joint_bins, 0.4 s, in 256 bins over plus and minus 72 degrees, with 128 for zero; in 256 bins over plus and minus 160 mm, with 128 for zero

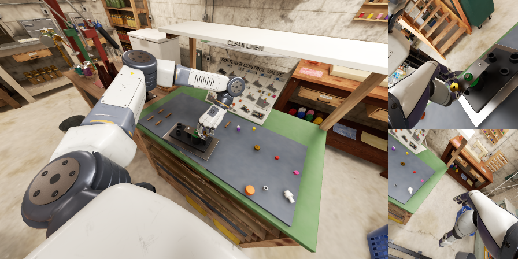R joints 72 110 -22 139 -68 87 -141, 290 -346 1195, 0 0 -100, 100 0 0, 96, tips 15 -12 123, 21 106 124, 4 106 125, -13 107 122, -28 104 102. L joints 99 40 -109 91 122 -108 -140, 452 241 964, -4 1 -100, 98 -18 -4, 17, tips 14 -30 124, 24 -61 125, 6 -62 125, -10 -43 56, -22 -41 51. Torso joints 689. Base. Head 37 47. Camera 114 48 1400, 54 41 -73, 60 -80 0

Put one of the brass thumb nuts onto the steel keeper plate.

128 128 128 128 128 128 128 255 128 128 128 128 128 128 128 128 128 128 128 128 128 128 128 127 136 131 129 135 139 149 48 126 151 136 130 116 133 128 116 133 128 128 128 128 128 128 128 128 128 128 128 128
